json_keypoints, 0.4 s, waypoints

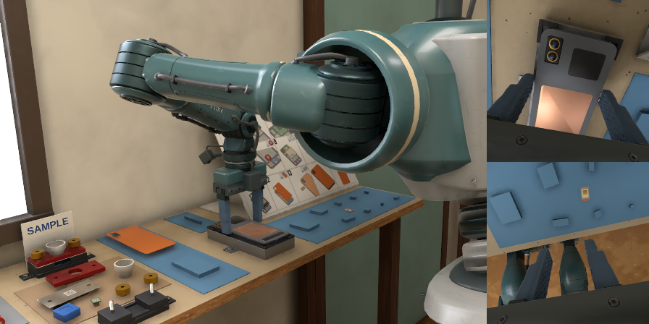R 315 -176 141, 0 0 -100, -1 -100 0, 40. L 418 72 40, 0 0 -100, -1 -100 0, 79. Base. Camera -340 779 415, 71 -67 -23, -69 -72 -4
{"right": {"points": [315.9, -175.6, 260.6, 315.5, -146.0, 140.5, 315.2, -206.0, 140.7]}, "left": {"points": [418.2, 72.6, 159.5, 417.8, 22.8, 39.7, 418.6, 121.5, 39.4]}, "base": [0.0, 0.0, 0.000]}

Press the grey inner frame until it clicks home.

{"right": {"points": [316.9, -175.7, 260.1, 316.5, -145.2, 140.2, 315.9, -205.2, 140.0]}, "left": {"points": [418.1, 72.3, 161.4, 418.2, 22.6, 41.5, 418.1, 121.9, 41.4]}, "base": [-0.6, -0.1, 0.000]}
